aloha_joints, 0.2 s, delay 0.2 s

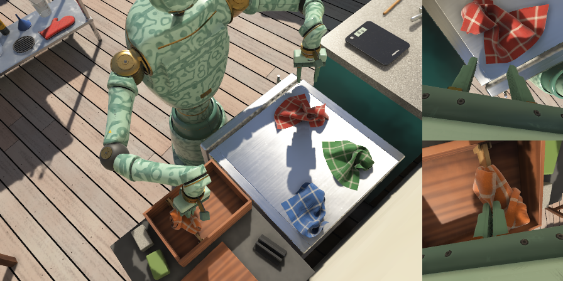R joints 81 47 -66 86 117 -141 86, 546 -374 123, 1 -30 -95, 1 -95 30, 4. L joints 60 63 -40 124 124 -126 52, 434 293 151, 17 -9 -98, -69 -72 -5, 50. Torso joints 308. Base. Camera 901 -426 1177, -43 23 -87, 63 77 -10
[1.048, 1.093, -0.703, 2.163, 2.157, -2.197, 0.904, 0.46, 1.408, 0.826, -1.150, 1.509, 2.036, -2.461, 1.498, 0.03, 0.308, 0.000, 0.000, 0.000]

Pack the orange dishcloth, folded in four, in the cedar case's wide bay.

[1.048, 1.093, -0.703, 2.164, 2.156, -2.196, 0.904, 0.46, 1.417, 0.747, -1.249, 1.534, 2.013, -2.475, 1.629, 0.02, 0.308, 0.000, 0.000, 0.000]
